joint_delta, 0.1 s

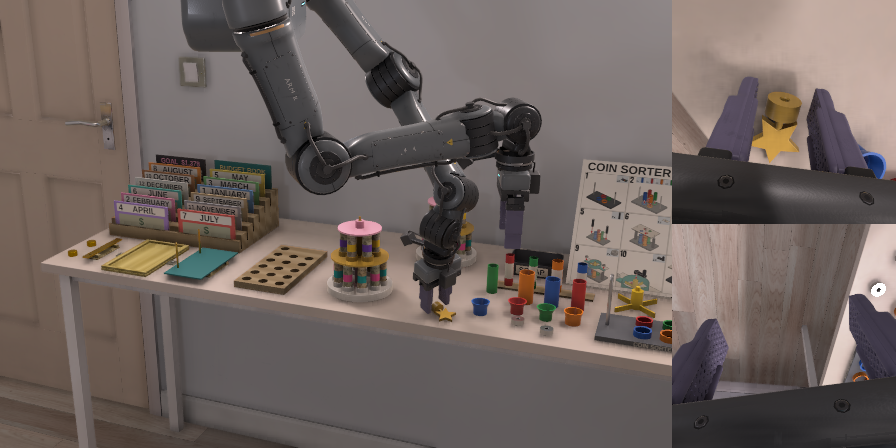R joints 13 -4 -21 89 6 -103 15, 483 -87 287, 0 0 -100, 0 100 0, 94. L joints 40 6 -101 42 -55 -36 76, 358 172 29, -2 34 -94, 79 58 19, 40. Torso joints 786. Base. Camera 309 -1626 824, -9 94 -32, 100 9 -1

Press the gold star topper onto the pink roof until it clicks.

L496498498488513508489476 B500500500
